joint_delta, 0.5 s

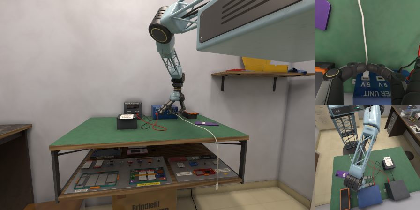R joints -20 86 -58 71 -103 -63 54, 865 -122 870, 3 4 -100, 21 98 5, 0, tips 0 -13 159, 30 126 155, 0 7 162, -30 127 155. Torso joints 695. Camera -81 423 1076, 92 -38 -12, -38 -92 1

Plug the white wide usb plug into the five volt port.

R504501500488502505490500t500508495i500500500m500488492r500500500
